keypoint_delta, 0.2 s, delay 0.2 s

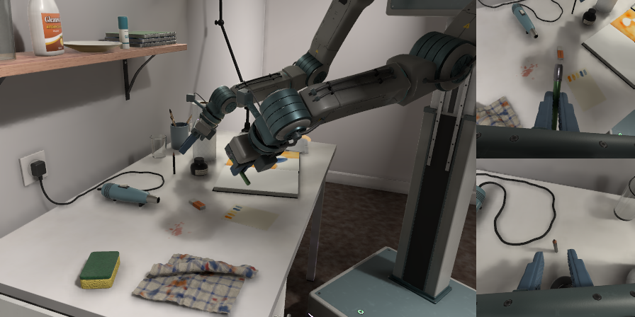R -167 408 1198, -63 78 0, 0 0 100, 32. L 9 300 757, -35 71 60, 82 -7 56, 7. Camera 501, 1 35 94, 100 -2 0

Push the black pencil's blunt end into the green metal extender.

R471531500502499499501499499 L500500500494500496506499504
